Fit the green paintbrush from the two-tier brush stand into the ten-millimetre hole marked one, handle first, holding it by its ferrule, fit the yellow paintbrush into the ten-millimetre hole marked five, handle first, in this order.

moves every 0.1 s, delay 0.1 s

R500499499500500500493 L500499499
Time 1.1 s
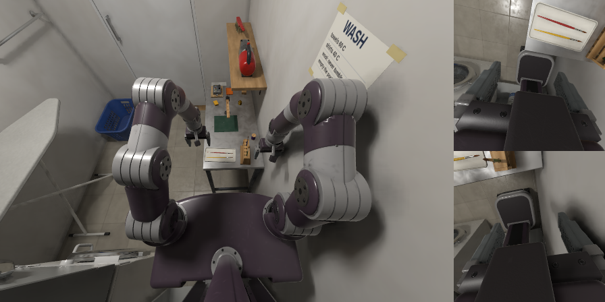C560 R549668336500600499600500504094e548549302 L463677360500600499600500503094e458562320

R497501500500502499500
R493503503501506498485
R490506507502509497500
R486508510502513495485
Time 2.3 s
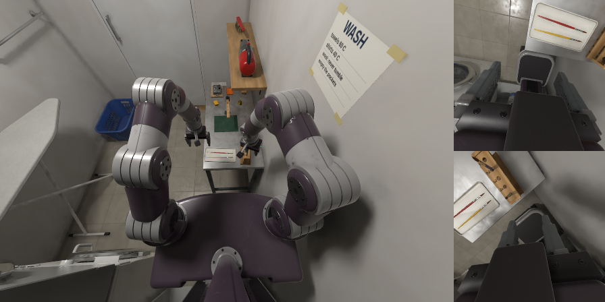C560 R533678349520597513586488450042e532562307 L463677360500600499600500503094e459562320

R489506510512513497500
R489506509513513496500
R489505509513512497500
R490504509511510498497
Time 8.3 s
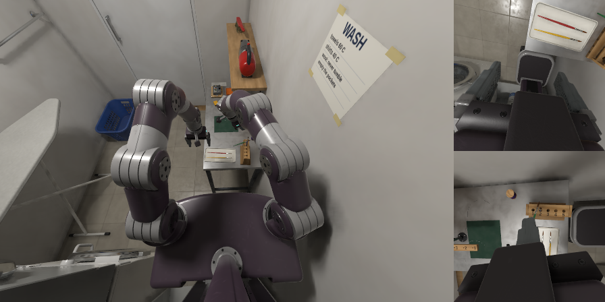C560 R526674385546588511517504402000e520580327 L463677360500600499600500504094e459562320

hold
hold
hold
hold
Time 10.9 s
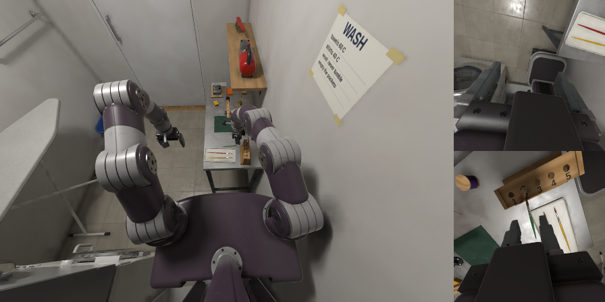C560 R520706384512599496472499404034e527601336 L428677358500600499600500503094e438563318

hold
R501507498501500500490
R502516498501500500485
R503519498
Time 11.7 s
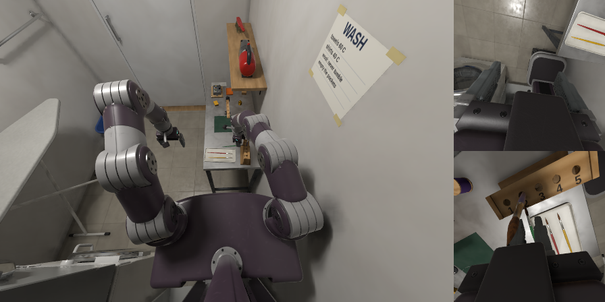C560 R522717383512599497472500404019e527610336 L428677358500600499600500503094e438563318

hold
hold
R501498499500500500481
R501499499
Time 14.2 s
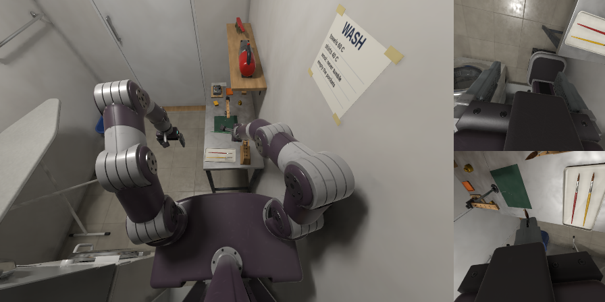C560 R510684386488581557494557418003e530582311 L428677359500600499600500503094e437563319

R499492494495501484500
R500493492493502484500 L500498498
R500493491492502483500
R501493492492501483500
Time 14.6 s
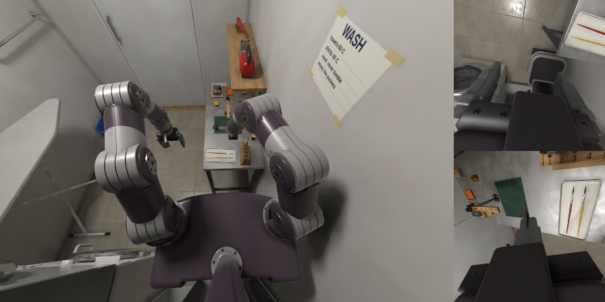C560 R510680383510586551505550414003e519571321 L428678358500600499600500504094e438563318

R501494492493501483500
R500495493493501483500
R500495493492500483500 L501499499
R500494493492499483500
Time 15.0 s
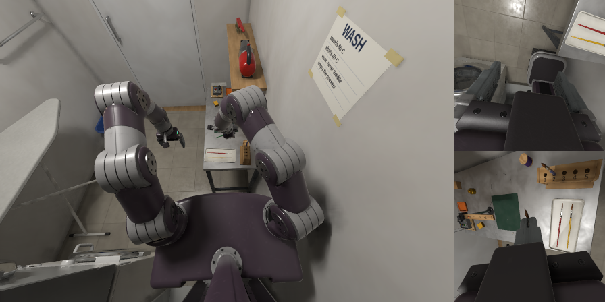C560 R510678381532586541516537409003e511571322 L428678358500600499600500504094e438563318

R500494494493499483500
R500494495493499483500
R500495495493498484500
R500495495493497484500
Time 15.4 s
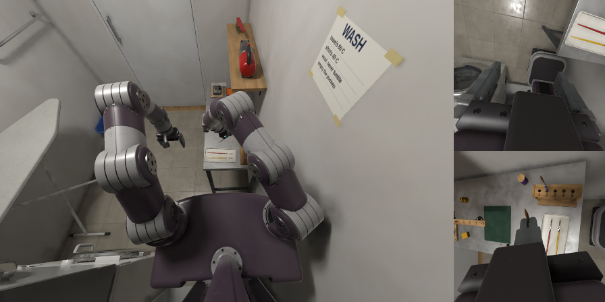C560 R509675379552579532526522406003e505576322 L429678358500600499600500504094e438563318

R500495495493497484500
R500495496494497485500
R500496496495498486500
R500497497496498489500
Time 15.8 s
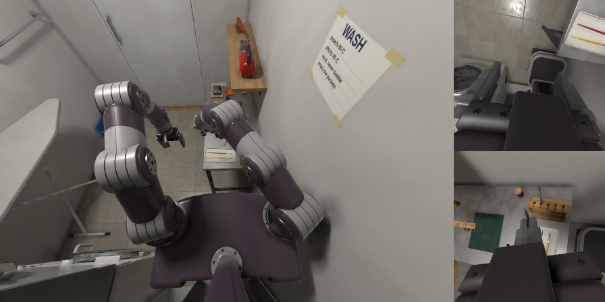C560 R509673377569567527533504406003e500584322 L429678358500600499600500503094e438563318

R500498497497498493500
R501499498498499496500
hold
hold
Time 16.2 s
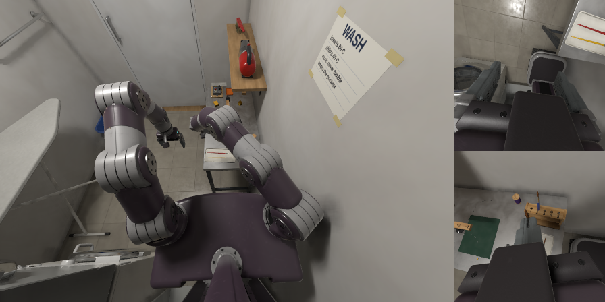C560 R509673377572564526534500406003e498587322 L429678358500600499600500503094e438563318

hold
hold
R512498503502500497500
R523497507503500494500
R534497511504500491500
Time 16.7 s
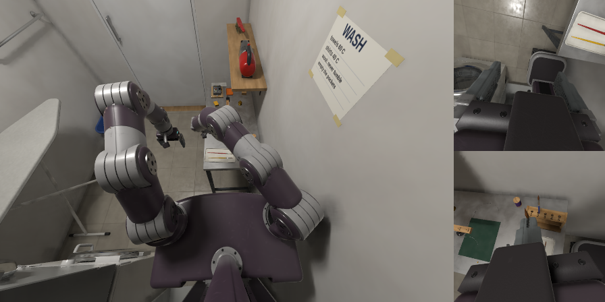C560 R515672380576559528534500406003e500588323 L429678358500600499600500503094e438563318

R541496514505500488500
R543496514505500487500
R539496513505500488500
R528499509504500492500
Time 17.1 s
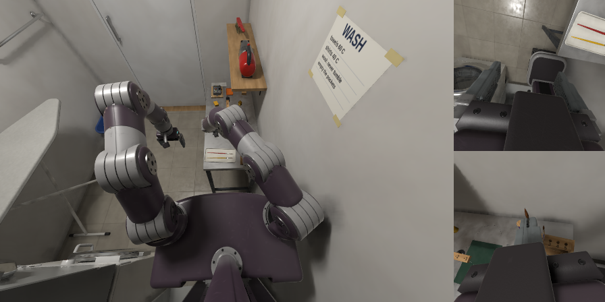C560 R532672385585544531534500406003e505592328 L428678358500600499600500503094e438563318

R517503505503500495500
R509502501
hold
R501499499
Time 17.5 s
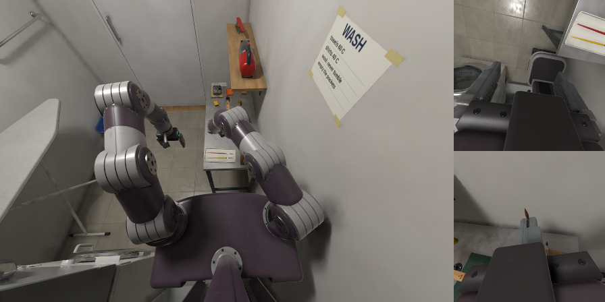C560 R535672387586541532534501406003e507595330 L429678358500600499600500503094e438563318

hold
hold
R501501499
R501503499
R501503499
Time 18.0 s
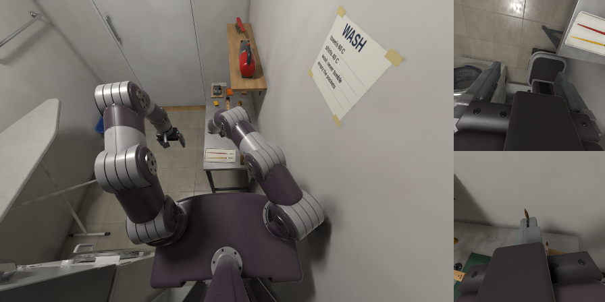C560 R535674387586540532534501406003e507596330 L429678358500600499600500504094e438563318

R501503499
R501503499
R501503499
R501503499
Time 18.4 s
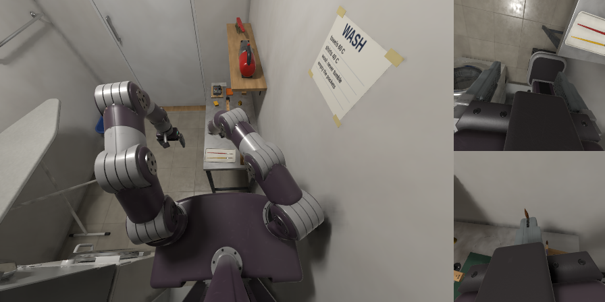C560 R535675387586541532534501406003e507597330 L429678358500600499600500504094e438563318

R501504499
R501504499
R501503499
R501499499
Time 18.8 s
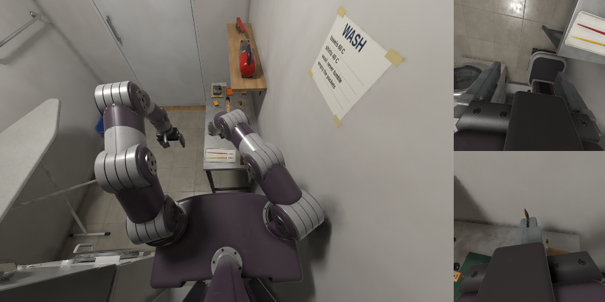C560 R535676387586540532534501406003e507599330 L429678358500600499600500503094e438563318

hold
hold
hold
hold
hold
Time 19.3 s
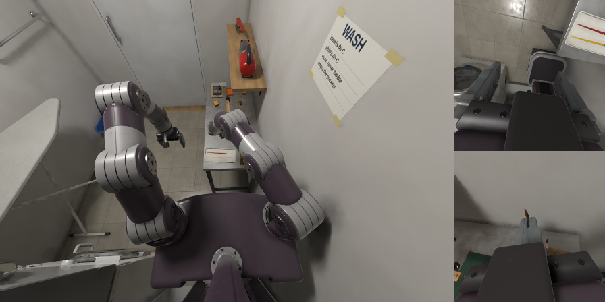C560 R535676387586541532534501406003e507599330 L429678358500600499600500503094e438563318

R501499498
R500499497
R499498497
R500499498
R501501499
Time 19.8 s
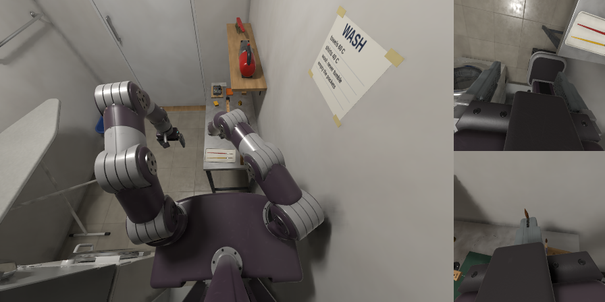C560 R534676386586541532534501406003e506598330 L429678358500600499600500503094e438563318

R501502499
R501502499
R501502499
R501502499
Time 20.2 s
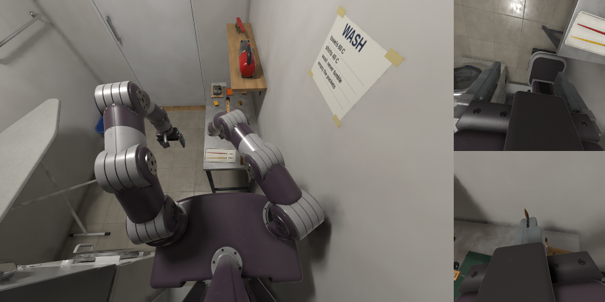C560 R534677386586541532534501406003e506599330 L429678358500600499600500503094e438563318

R501502499
R501502499
hold
R501500499
